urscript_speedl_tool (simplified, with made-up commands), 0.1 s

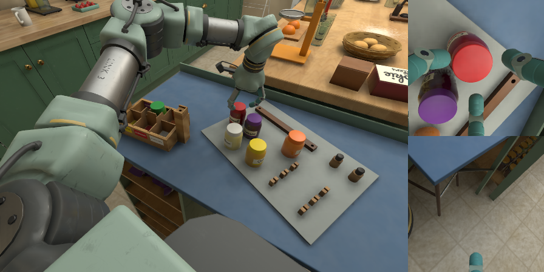R 506 323 -139, -2 56 83, 99 15 -8, 142, tips 0 -82 147, 71 41 147, -71 41 147. L 123 409 558, -6 97 25, -22 -26 94, 59, tips 0 38 147, 32 -19 147, -33 -19 147. Base. Head 38 46. Camera 521, 0 72 69, 100 0 0

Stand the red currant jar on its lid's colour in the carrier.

right: speedl(in_tool([0.000, 0.000, 0.000, 0.00, 0.00, 0.00]), a=5)
right: rq_move(0)
right: set_thumb([0.000, 0.000, 0.000])
right: set_index([0.000, 0.000, 0.000])
right: set_middle([0.000, 0.000, 0.000])
left: speedl(in_tool([-0.001, -0.017, 0.073, 0.00, 0.00, 0.00]), a=5)
left: rq_move(149)
left: set_thumb([0.000, 0.000, 0.000])
left: set_index([0.000, 0.000, 0.000])
left: set_middle([0.000, 0.000, 0.000])
set_base([0.000, 0.000, 0.00])
set_head([0.00, 0.00])
